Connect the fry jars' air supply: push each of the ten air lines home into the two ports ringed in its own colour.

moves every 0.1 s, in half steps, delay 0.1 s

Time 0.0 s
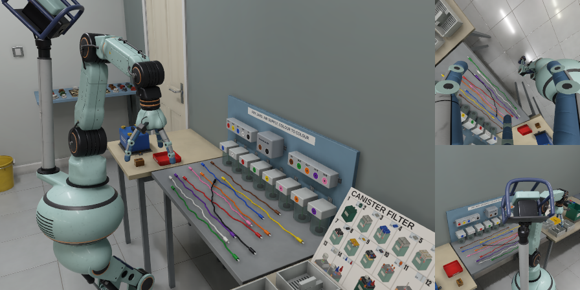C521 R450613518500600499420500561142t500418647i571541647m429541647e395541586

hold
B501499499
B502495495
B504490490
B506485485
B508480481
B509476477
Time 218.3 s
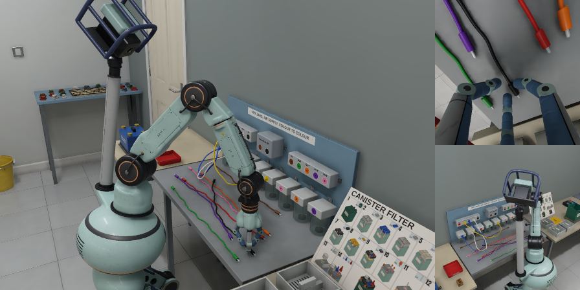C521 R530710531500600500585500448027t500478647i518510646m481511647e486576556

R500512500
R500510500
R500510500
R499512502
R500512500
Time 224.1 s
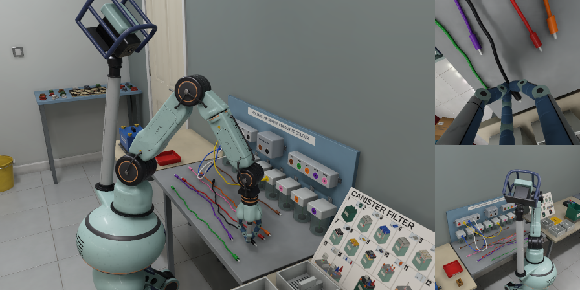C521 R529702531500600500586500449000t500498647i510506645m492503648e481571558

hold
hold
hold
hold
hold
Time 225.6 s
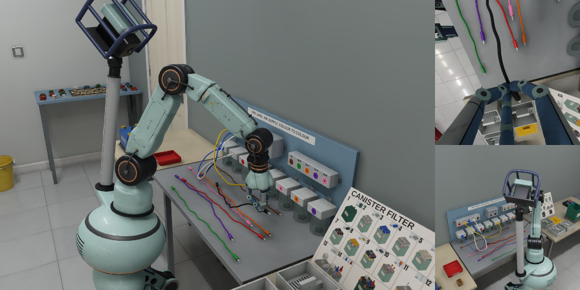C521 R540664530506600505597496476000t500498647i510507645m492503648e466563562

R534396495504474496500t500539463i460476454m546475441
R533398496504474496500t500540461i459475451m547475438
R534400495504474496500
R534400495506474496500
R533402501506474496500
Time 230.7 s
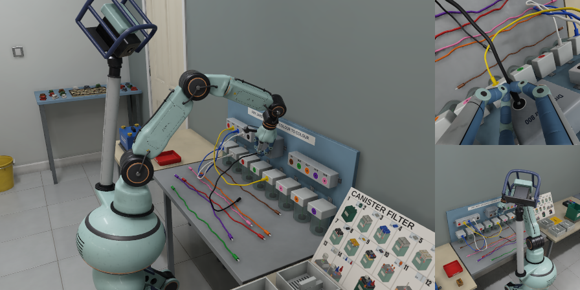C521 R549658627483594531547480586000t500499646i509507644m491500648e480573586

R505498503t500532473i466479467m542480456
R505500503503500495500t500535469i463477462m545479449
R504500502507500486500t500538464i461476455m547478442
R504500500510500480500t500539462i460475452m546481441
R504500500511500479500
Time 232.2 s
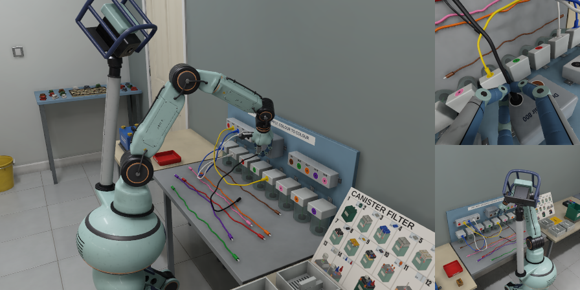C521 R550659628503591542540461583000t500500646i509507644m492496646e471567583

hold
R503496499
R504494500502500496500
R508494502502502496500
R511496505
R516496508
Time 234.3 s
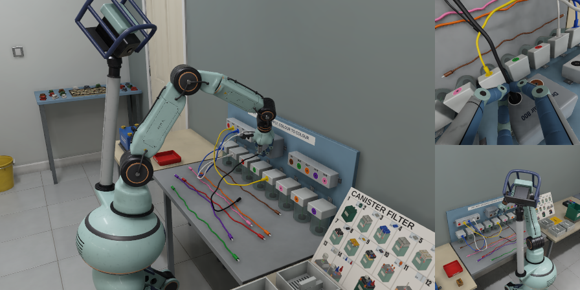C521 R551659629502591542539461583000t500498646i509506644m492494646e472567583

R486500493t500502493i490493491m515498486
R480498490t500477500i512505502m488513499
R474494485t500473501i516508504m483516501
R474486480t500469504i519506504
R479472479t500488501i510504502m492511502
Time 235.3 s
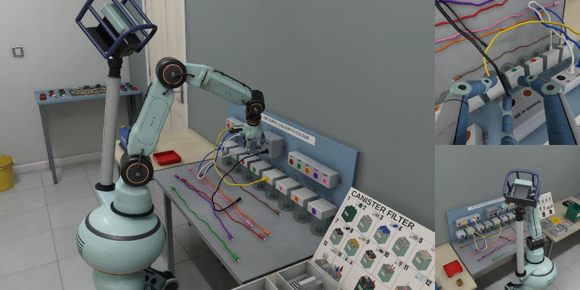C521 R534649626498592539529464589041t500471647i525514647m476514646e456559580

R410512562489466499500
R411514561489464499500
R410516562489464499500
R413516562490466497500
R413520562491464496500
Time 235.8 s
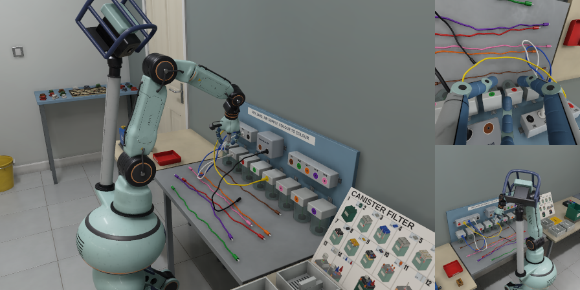C521 R509653642490596526497473596040t500472647i525514647m476514646e449557581

R411522561491464496500
R411524561491466496500
R414528560493466496500
R415534558494466495500
R419540555494466495500
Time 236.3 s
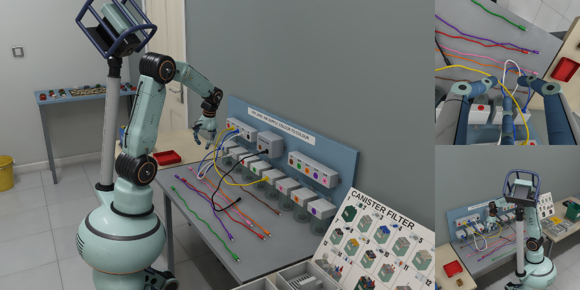C521 R484660658488598514464483592040t500472647i525514647m476514646e448558587

R422552553494466495500
R430566550495466493500
R438576543496466491500
R443582538496466491500
R445584537497466492500
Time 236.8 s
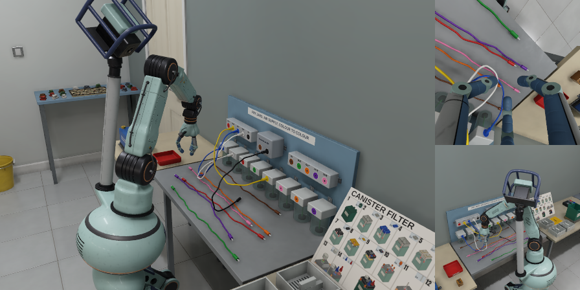C521 R464677672493600504435492575040t500472647i525514647m476514646e449564604

R447586538497466492500
R455590531497470492500
R469586522499476493500
R484570510500486496500
R495548502
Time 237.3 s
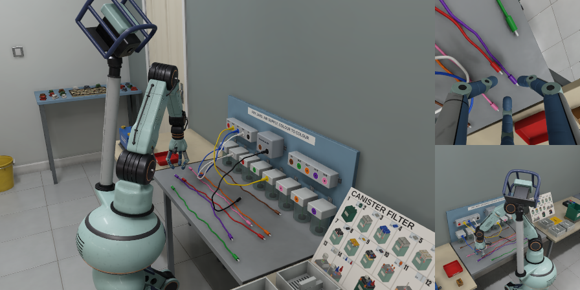C521 R452701680500600500416500554040t500472647i525514647m476514646e447575622

R498524499
hold
hold
hold
hold
R513500488500496500500
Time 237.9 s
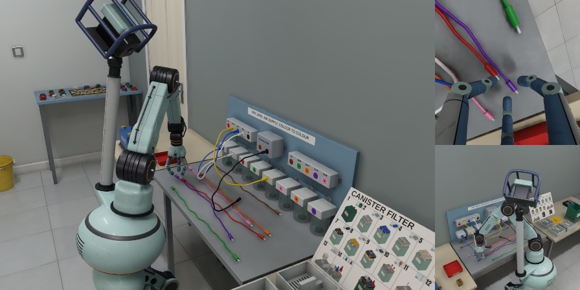C521 R452706680500600500416500554040t500472647i525514647m476514646e448576624

R525500477500490500500
R534500468500486500500
R539500462500484500500
R534500468500488500500
R523500476500490500500
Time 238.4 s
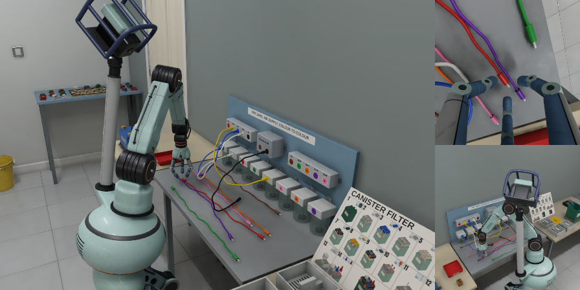C521 R460706672500600501410500544040t500472647i525514647m476514646e452574619

R513500488
hold
hold
hold
hold
R504508511499502502500
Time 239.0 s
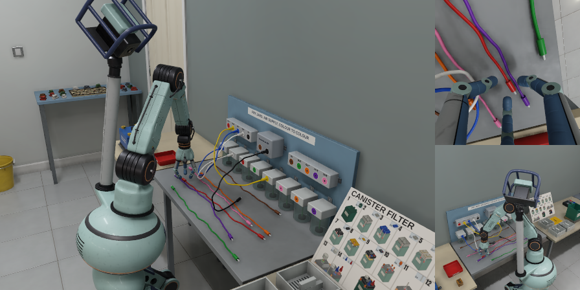C521 R462706670500600501409500542040t500472647i525514647m476514646e452574618

R508518520
R508524520498502499500
R505524512
R502516505
R501504503
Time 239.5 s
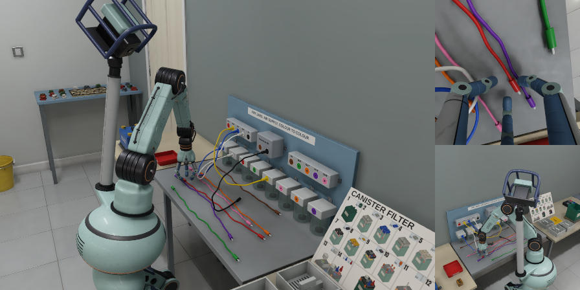C521 R464711674500600499410500543040t500472647i525514647m476514646e454578624

R510500507
R519500512
R523500516
R521500515
R513500509
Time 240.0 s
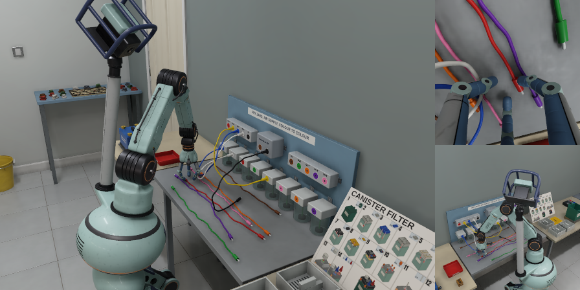C521 R468711677500600499410500543040t500472647i525514647m476514646e456580625

R504498502
R499488497500502500500
R496480494500504500500
R491480487500508500500
R486486479500512500500
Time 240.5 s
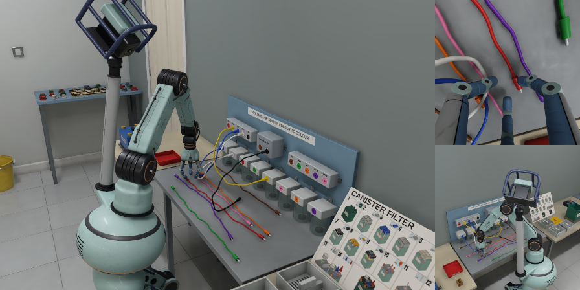C521 R468708676500600500411500545040t500472647i525514647m476514646e455578622

R484488479500512500500
R488492480500508500500
R492496489500504500500
R497498496
hold
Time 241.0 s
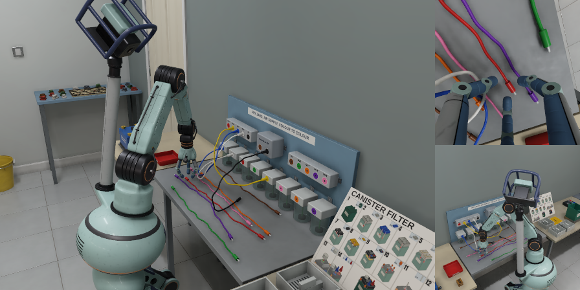C521 R465706672500600500414500552040t500472647i525514647m476514646e454575619

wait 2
R502502501t500505500i495497500m504498500
R504506504
R506508505t500505500i495497500m504498500
R507508504t500507498i491495497m508495497
R505508503t500501500i499499500m502499500
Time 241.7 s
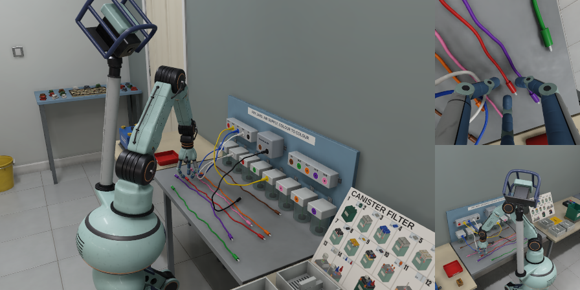C521 R466707673500600500414500552030t500477647i520511647m480512646e454576621

R505510503
R504510502500498500500t500498501
R502510501
R502512501
R502512501
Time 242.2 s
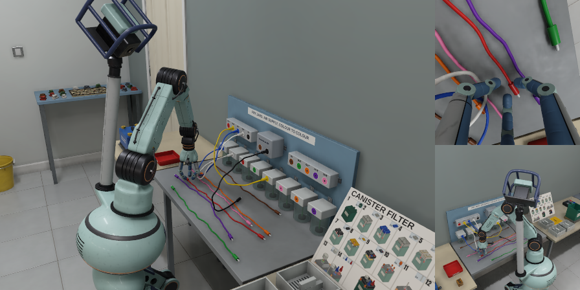C521 R467710673500600500414500551027t500478647i519511647m481511646e455578622

R500510500
R500510500
R500512500
R500512500
R500512500
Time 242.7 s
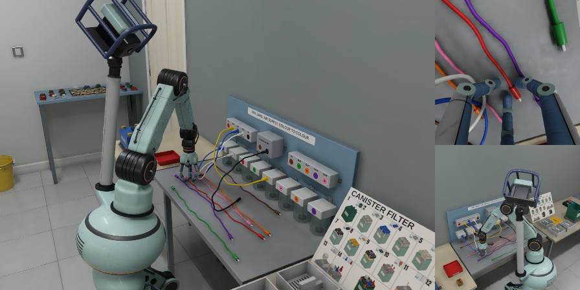C521 R467713673500600500414500551027t500478647i519511647m481511646e456579624

R500500500
hold
hold
hold
hold
hold
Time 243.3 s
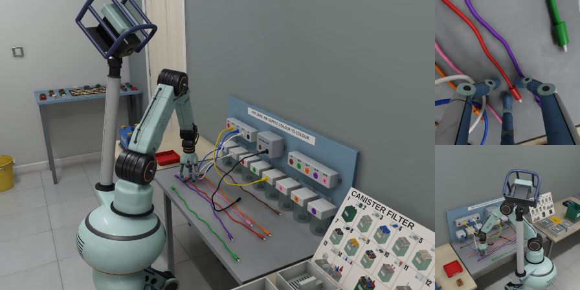C521 R467713673500600500414500551028t500478647i519511647m481511646e456579624

Rt500505500i495497500m504498500
R498502499
Rt500505500i495497500m504498500
Rt500505500i495497500m504497500
Rt500505500i495497500m504497500
Rt500505500i499500500m504497500
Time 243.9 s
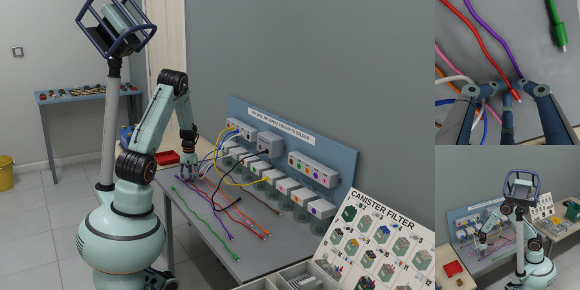C521 R467713673500600500414500551014t500486647i513507647m486508647e456579624

R502504501501498498500t500505500m500501500
Rt500505500i500501499
R500504500500500500500t500505500
Rt500505500
R500502500t500505500
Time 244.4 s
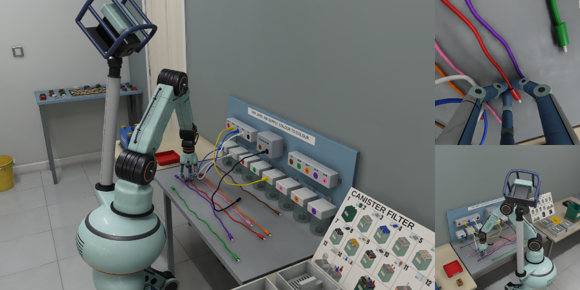C521 R467713673500600500414500550010t500493647i514508647m486508647e456579624

Rt500506500
Rt500502499i498498499m502499499
Rt500517489i478486486m522487486
Rt500531474i462476465m538478465
Rt500535468i458474455m539478459
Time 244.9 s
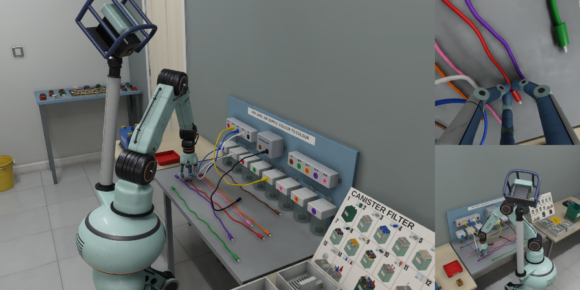C521 R467713673500600500414500550000t500498646i511509646m493503643e456579624

Rt500530476i464477466m531483471
Rt500525481i470480474m525486480
Rt500520487i476484482m519489487
R500498500t500521486i475483481m520489486
R500488500t500522485i474483480m522488484
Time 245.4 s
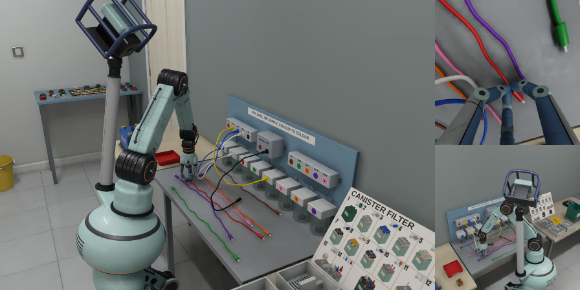C521 R467713673500600500414500550000t500498646i511508646m493503643e456579624

R500476500t500524482i471481476m525487480
R500462500t500525481i470481474m525486479
R500454500i469480473m526486478
R500462500t500526480i469480472m527485477
R499474502t500527479i468479471m528485476
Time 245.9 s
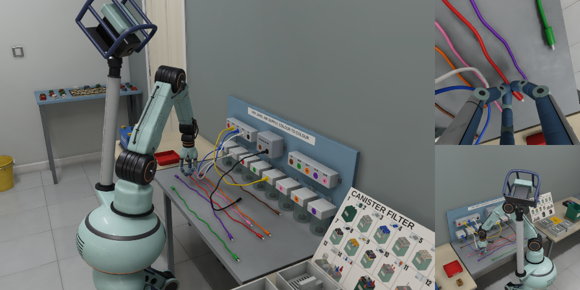C521 R467704673500600500414500550000t500497646i510508646m493503643e454574618

R499486502t500528478i467479470m528485475
Rt500529477i466479469m529484474
Ri466478467m529484473
R500500500t500530476i465478466m530483472
Rt500530475i464477465m531483471
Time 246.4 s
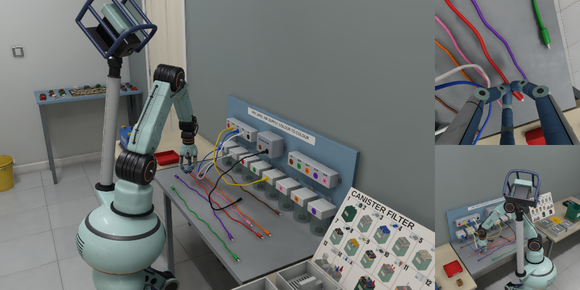C521 R467702673500600500414500550000t500498646i510508646m494503643e453573617

Rt500531474i464477464m531482470
Rt500532473i463477462m532482468
Rt500532472i462476461
R500496500t500533471i462476459m533481466
R500478500500504500500t500534470i461475458m534481465
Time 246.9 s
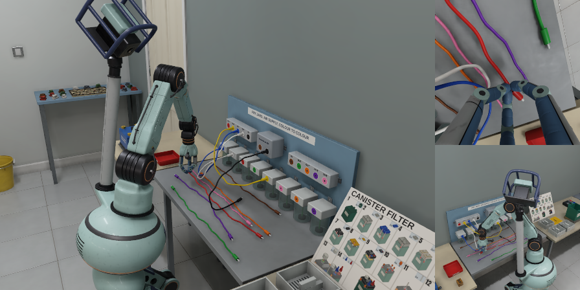C521 R467701673500600500414500550000t500498646i510508646m494503642e453573617

R503456499500510500500t500534469i461475457m534481464
R508440497502520501500t500535468i460475455m535480462
R516432495502532501500t500535467i460475454m535480461
R524430492502536501500t500536467i459474453m536480460
R531428491501538503500t500536466i459474452m536479459
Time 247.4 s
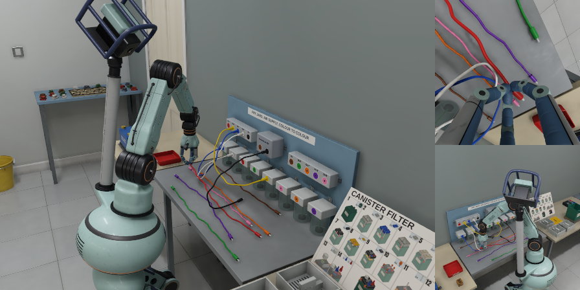C521 R470685672500600502427499568000t500498646i510508646m494503642e451566607

R534432490501538503500t500537465i458474451m536479458
R537434489502538501500t500537464i458474449m537479457
R537436489503536499500t500538463i458473448m537479456
R538436490502536501500
R539438488502536501500
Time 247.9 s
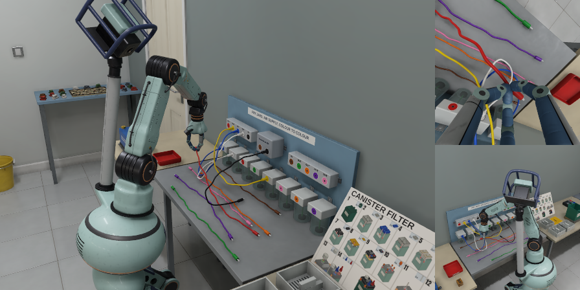C521 R480667669499600504455496589000t500498646i510508646m495503642e450562597

R544440488503538499500
R550448485501538498500
R558456482500538500500
R565468481502538501500
R567482482503536499500
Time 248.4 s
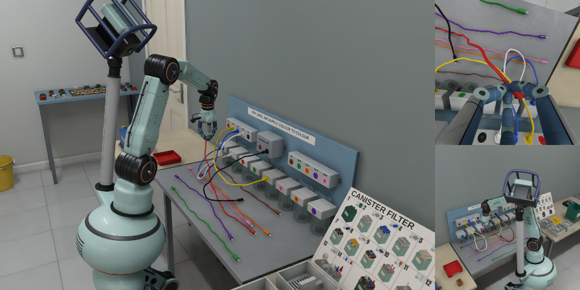C521 R495654665501600506490494599000t500498646i510508646m495503642e451560592

R572496482501536498500
R569512483501536498500
R557534488501538498500
R545554496502538496500
R529566501502536496500
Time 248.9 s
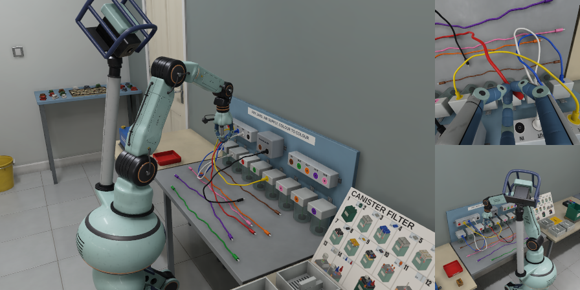C521 R512660662505600507526492596000t500498646i510508646m495504642e457564596

R518574504501536498500
R513574506501536498500
R513576506502538496500
R514574507502534496500
R515570510501530498500
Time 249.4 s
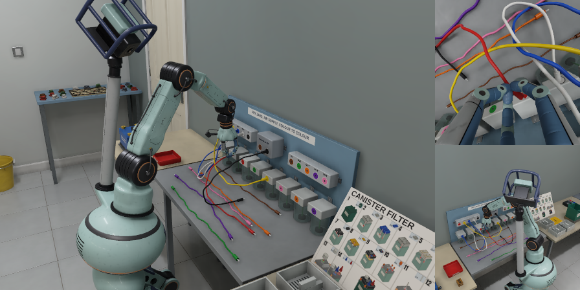C521 R517680663509599506557490582000t500498646i510508646m495504642e464570604

R520554510501518498500
R521536511
R513516506
hold
R500500500
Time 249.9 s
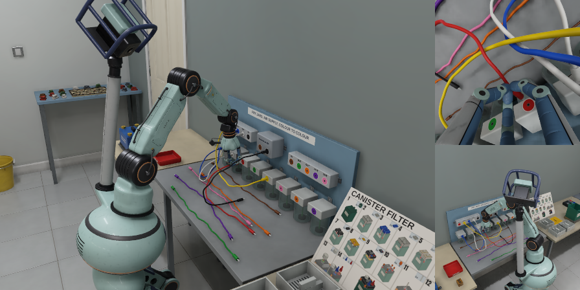C521 R521689665510599506563489577000t500498646i510508646m495504642e469575608

hold
hold
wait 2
R502498501
R505498503500502500500
R506498505501504498500
